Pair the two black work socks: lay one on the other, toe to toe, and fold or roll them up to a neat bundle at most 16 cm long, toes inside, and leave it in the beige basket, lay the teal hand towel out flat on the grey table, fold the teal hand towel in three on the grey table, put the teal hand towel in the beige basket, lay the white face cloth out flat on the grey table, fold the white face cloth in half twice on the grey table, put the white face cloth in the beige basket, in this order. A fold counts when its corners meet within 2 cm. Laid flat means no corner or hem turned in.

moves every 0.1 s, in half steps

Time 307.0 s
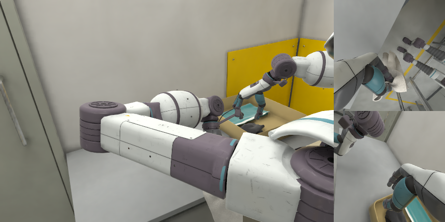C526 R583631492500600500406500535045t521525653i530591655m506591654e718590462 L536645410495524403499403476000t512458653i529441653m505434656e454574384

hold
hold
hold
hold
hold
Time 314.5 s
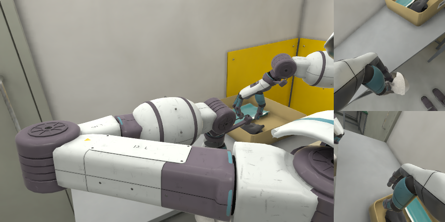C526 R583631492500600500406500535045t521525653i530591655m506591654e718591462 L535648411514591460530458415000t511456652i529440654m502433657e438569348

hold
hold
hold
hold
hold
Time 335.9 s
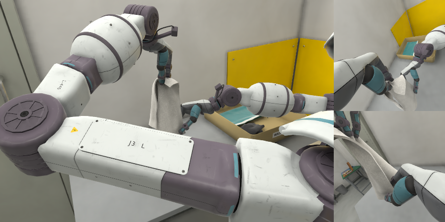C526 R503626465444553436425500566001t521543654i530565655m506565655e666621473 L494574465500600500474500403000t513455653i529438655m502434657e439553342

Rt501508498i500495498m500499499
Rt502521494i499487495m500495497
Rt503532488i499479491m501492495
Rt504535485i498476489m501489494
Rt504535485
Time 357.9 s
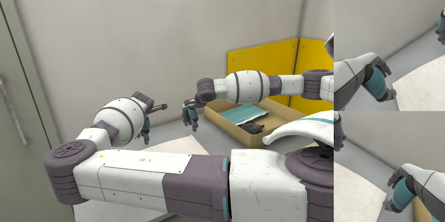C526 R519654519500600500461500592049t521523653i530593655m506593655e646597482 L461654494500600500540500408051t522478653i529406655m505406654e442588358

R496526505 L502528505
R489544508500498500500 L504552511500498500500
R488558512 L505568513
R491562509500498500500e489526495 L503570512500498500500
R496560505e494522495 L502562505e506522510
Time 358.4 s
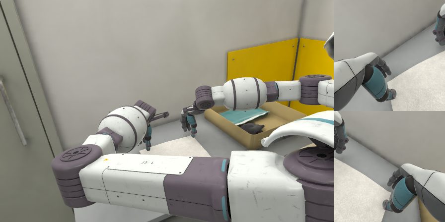C526 R517665521500600499460501592049t521523653i530593655m506593655e643603480 L462666497500600500540500409051t522478653i529406655m505406654e444594361

R497544501 L500546500
R498532499 L500530500
R501520498 L502520501
hold
L500504500
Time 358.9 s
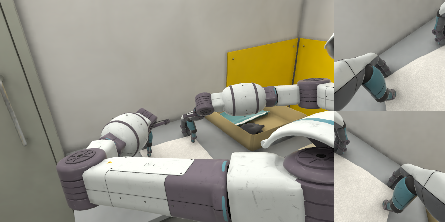C526 R517671521500600500460500591049t521524653i530593655m506593655e642605480 L462673497500600500541500409051t521477653i529406655m505406654e445596362

hold
Rt500499501
Rt500501501i500497500m500498500 Lt500499500i500503499m500502500
R501508498t500504501i500494500m500495500 L500506500t500496500i500506499m500505500
R502508496t500505500i500494500m500495500 L502506496
R503508495t500505500i500494500m500495500 Li500504500m500505500
R504508495t501505500i500494500m500495500 L500506496t501496500i500504500m500505500
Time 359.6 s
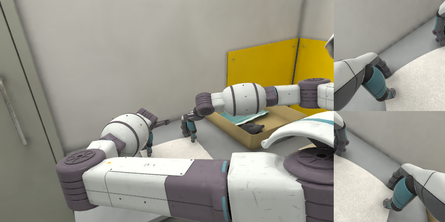C526 R517671521500600499460501591041t521527654i530588655m506588655e643606480 L463673496500600500541500409043t521475653i529412654m505411654e445596362

R504508497t501505500i500494500m500495500 L502506496m500505500
R504508497t500505500i500493500m500495500 L503506495t500497500i500504500m500505500
R502508496t500505500i500493500m500495500 L501506494t500497500i500504500m500505500
R503508495t500505500i500493500m500495500 L501506494t501497500m500505500
R503508495t500505500i500493500m500495500 L501506494t501497501i500504500m500505500
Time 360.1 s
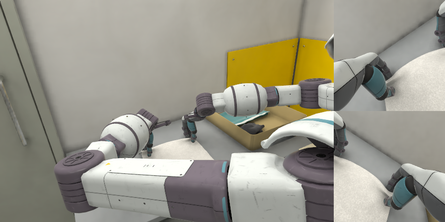C526 R518671519500600499460501591025t521533654i530577655m506580655e643606480 L463673495500600500541500409030t521469652i529418654m506419654e444597361

R504508495t500506500i500493500m500494500 Li500504500m500505500
R504508497t500505500i500493500m500494500 L500506496t500498501m500505500
R502508496t500505500i500493500m500494500 L503506495t500496500i500504500m500505500
R502508496t500506499i500492499m500494499 L503506495t500496500i501504500m500505500
R503508495t500506500i500491499m500494500 L501506494t500496500m500505500
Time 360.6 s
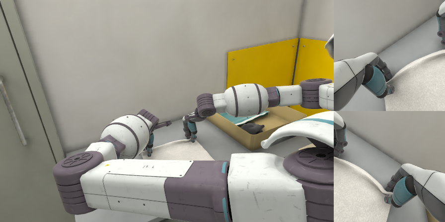C526 R518671518500600500460500591010t521540654i530568656m506571655e644606480 L464673493500600500541500409018t521463653i529423654m506426655e444597360

R504508495t500506500i500492499m500494500 L501506494t501497500i500504500m500505500
R504508495t500501500m500494500 L501506494t501497500i500504500m500505500
R503508495t500500499i499496498m500492498 L501506494t500497501m500505500
R503510495t500511497i499491497m500494497 Li500504500m500506500
R504508493t502525493i499485494m501492495 L503506495t500497501i500504501m500506500
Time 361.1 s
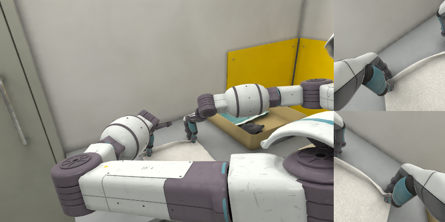C526 R519671517500600500460500591005t521539654i530562655m505567656e645606480 L465673492500600500541500409005t521457653i530428654m505434655e443597358

R505508494t504537487i499478490m501489493 L503506495t500496500i500504500m500506499
Rt504538485i498475488m501487493 Lt500495500i500506500
R501506498 L499504497t500494500i500507500m501503499
R501496498 L499494497t500499500
R502484496m502488494e505484504 L500484496t501496499
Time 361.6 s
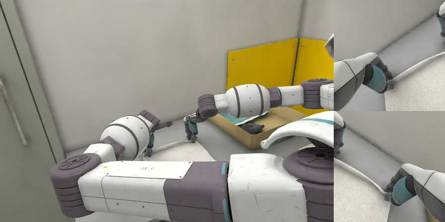C526 R519671516500600500460500591001t522543654i530564655m505566654e646606480 L465673491500600500541500409001t521456655i530432656m506435656e443596357

R504474497 L500474496t502482494i499513495m500509496e495482496
R502468496t503536485 L500470496t503469488i499520491m501512494
R502478496 L502478496t505460483i498525488m501515492
L502494496
Li495523489
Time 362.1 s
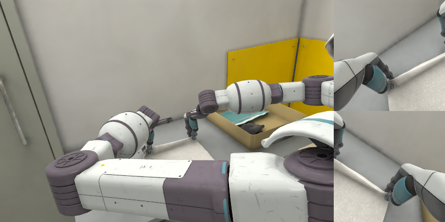C526 R520665515500600500460500591001t522544654i530564655m506566655e647603480 L465668490500600500541500409000t521454654i532435655m503439655e442594356

Lm504512494
hold
hold
Lm502513493
hold
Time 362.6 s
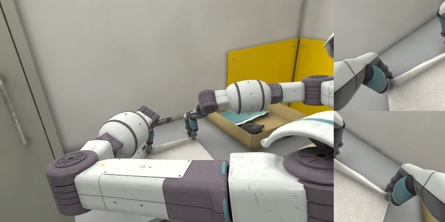C526 R520665515500600500460500591001t522544654i530564655m506566655e647603480 L465668490500600500541500409000t522454654i532435655m506438655e442594356

R500500500
hold
hold
hold
R505480485507500504500 L507480486505500503500
R512458466513500506500 L513458469513500506500
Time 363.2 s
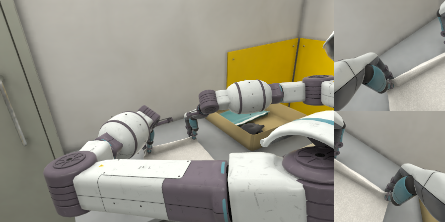C526 R520665514499600501460499591001t522544654i530564655m506566655e647603481 L466667490499600501541501409000t522454654i532435655m507438656e442593355

R521434443520500510500 L522434446520500510500
R526428428524500510500e540480504 L528428429523500511500
R531438413526500511500m501488494e537486502 L532440416526500511500
R533458405524500510500e531496500 L536460408526500511500t504463484
R535488401524500510500e522518495 L539492403525500512500
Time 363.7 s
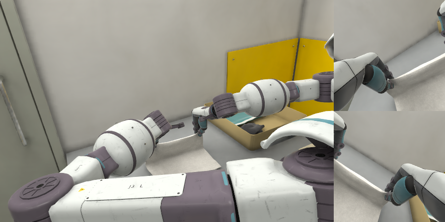C526 R526649496490597522461476589001t522544654i530565656m506566655e657600481 L472651473490597522540524411000t522453654i532434656m507438656e437591333

R534510403524500510500e515532492 L538512405523500511500
R530536412519500507500e504538491 L535538415518500509500
R524546429515500505500e498538490 L528546434514500507500
R517554448510500503500e496540489 L519556452509500504500
R512556461e497540488 L513556464505500503500
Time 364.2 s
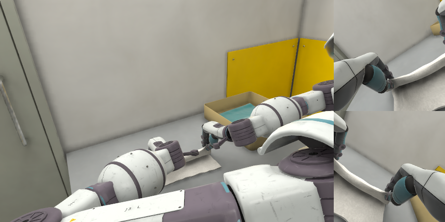C526 R533656477483591537463459583001t522545653i530565656m506566655e659609479 L480658454483592537537540416000t522453654i532434656m507437656e437596316

R510552471502500501500e496534489 L511554472504500502500
R508546475502500501500e497528492 L510546476
R506528483 L505530485
hold
hold
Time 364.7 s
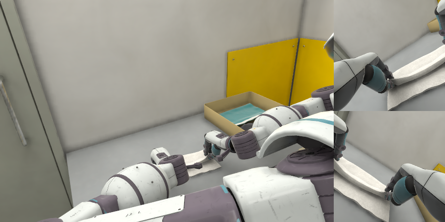C526 R535665472483591538463458583001t522545653i530565656m506566655e659615477 L482667449483591538537542417000t522453654i532434656m507437656e437599313

L500500500
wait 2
R504500493
R507500486i498473488 Lt504465484m500513492
R506502487t502522491i499485494m500497496 Lt502477490i497513493m499504495
Rt500499498i499508499m500513499 Lt500502498i498492499m498486500
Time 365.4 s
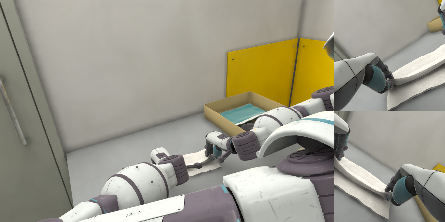C526 R536665470483591538463458583001t522545653i530565656m506567655e659616477 L482667449483591538537542417000t522453654i532433656m508436656e437599313

Rt499482500i499522500m500520500 Lt499521500i499480500m498475500
Rt499479501i499524499m500517500 Lt500525500i499477499m499478499
Rt499479501i499522498m500516500 Lt500523501i499480499m500483499
Rt500492500i500509499m500508500 Lt500509500i499492499m500493499
Ri500502500 Lt500501500
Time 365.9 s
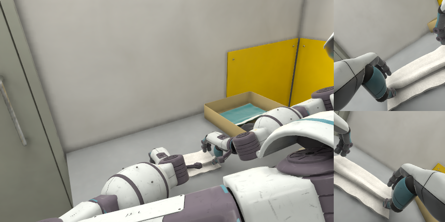C526 R536665470483591538463458583047t521524653i529592654m506591654e659616477 L482667449483591538537542417047t521476653i529408654m506410654e437599313

Rt500501500
Rm500499500
hold
R500500500493500496500 L500500500493500496500
R500502500484500492500 L500502500484500492500
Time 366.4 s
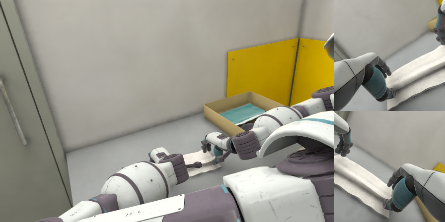C526 R536665470484592535462461584045t522525653i530591655m506590654e659615477 L482667449484592535538539416046t521475653i529409654m506409654e437599313

R499502502475500488500e500484504 L499504502475500488500
R499506502469500487500 L499506502468500484500
R499504502465500485500 L499504502466500483500
R501506498463500484500e496482507 L502504501465500485500e495476538
R502502492469500487500 L504502491469500487500
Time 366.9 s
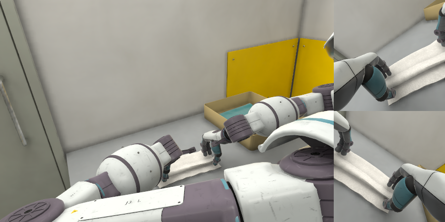C526 R536667469496600508460491591045t522525653i530591655m506590654e659612478 L482669448496600509541510409045t521475653i529409654m506409654e436595320

R507502481477500489500 L509500482475500488500
R517500461487500494500 L515500461486500493500
R521494443e501504498 L520496445
R524480438e498500499 L524478438
R520464445500498500500t500499500i500502500m500502500e496490503 L521456443
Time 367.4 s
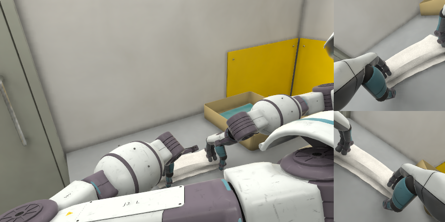C526 R541665457499600500459499591045t522525653i530591655m506590654e659612478 L487667436500600501541501409045t521475653i529409654m506409654e436591316

R511448472500492500500t500495500i500505500m500506500e501476507 L502434463498506499500
R502442496501482498500t500492500i500508500m500509500e511462510 L482424482498512499500
R496458513501472498500t500489500i500510500m500511500e525462508 L464436491500518500500
R494482517500466500500t500491500i500509500m500509500e538472503 L455460491500522500500
R493498519499462502500t500494500e545482500 L451480487498524499500
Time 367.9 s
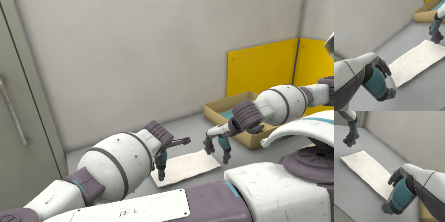C526 R541656457500600501441499581069t521514653i530603655m506603654e663604479 L480653431499600500528500404045t521475653i529409654m506409654e436584304

R493498519501460503500e545482500 L450480489498524499500
R494498522501460503500 L450480489500524500500
R495498520501462503500 L451480487501524498500
R492496521500462504500 L451480487501524498500
R493498519498460504500 L449480486500522500500
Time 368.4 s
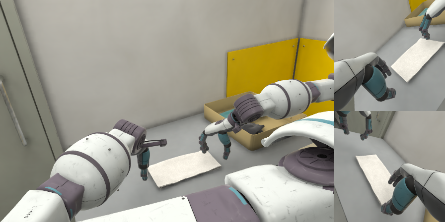C526 R539655462498600502417497556071t521512653i530604655m506604654e672600479 L468648428500600500507500400045t521475653i529409654m506409654e438580293

R495500520499460502500e532480498 L450480489500524500500
R495500520501462503500e525476499 L450480489500524500500
R492498521500462504500 L450480489501524498500
R492498521498462504500 L451480487501524498500
R494498522499460502500 L451478487500524500500
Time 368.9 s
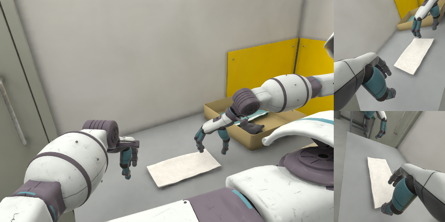C526 R537654466497600501403496525072t521512653i530604655m506604654e677595479 L455643425500600501486501401045t521475653i529409654m506409654e439578287

R494498522501460503500 L452478488500524500500
R494500522500462504500 L452480490498524499500
R494500522498462504500 L452482490498524499500
R494498522499462502500e491486505 L452480490500524500500
R492498521499462502500e484490506 L451480487500524500500
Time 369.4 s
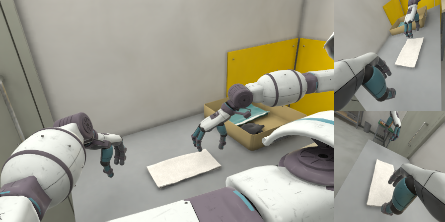C526 R535654471495600500401495491072t521512653i530604655m506604654e677592480 L443638422500600501465501406045t521475653i529409654m506409654e439578286

R493498519499462502500 L451480487500524500500
R491498518499462502500 L452480488497522501500
R492498516499468502500 L460484491497518501500
R496500513499476502500 L468490493498514499500
R498500508499486502500 L482494496500508500500
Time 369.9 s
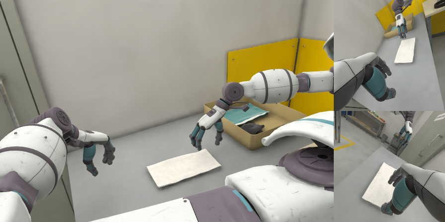C526 R534654475493600498407493465072t521512653i530604655m506604654e673594480 L433634420500600500451500413045t521475653i529409654m506409654e439578289

hold
hold
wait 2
R500500500
hold
L498502499
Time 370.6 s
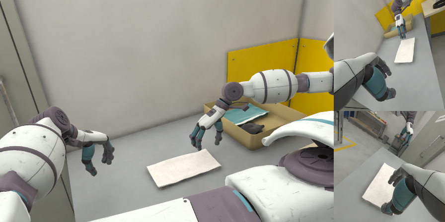C526 R534654475493600497407492463072t521512653i530604655m506604654e672595480 L432633420500600500450500413045t521475653i529409654m506409654e438578289

hold
hold
hold
R498518499
R497536496e494510499
R496554494
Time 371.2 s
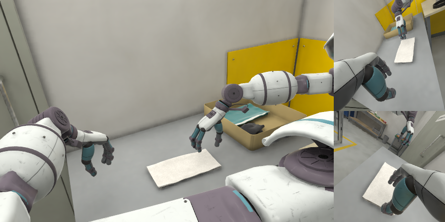C526 R534657475493600497407493463072t521512653i530604655m506604654e672596480 L432634420500600500450500413045t521475653i529409654m506409654e438578289

R495558496
R499558497
R500546500
R500532500
R500524500
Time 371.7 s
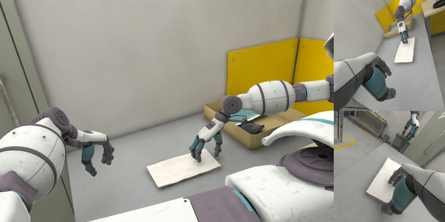C526 R533669474493600497407492463072t521512653i530604655m506604654e671602479 L432634420500600500450500413045t521475653i529409654m506409654e438578289

R500514500
Re497494501
hold
hold
hold
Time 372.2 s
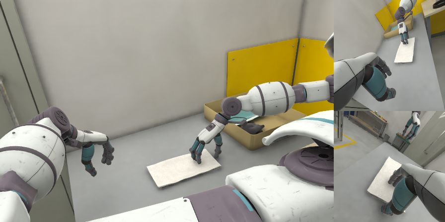C526 R533671474493600498407493463072t521512653i530604655m506604654e670602479 L432634420500600500450500413045t521475653i529409654m506409654e438578289

R498504499t500505500i500497500m500497500
R496506498t500506500i500496500m500495500
R495506497i500496500
R493506496t500505500i500495500m500495500
R493506496i500495500m500495500
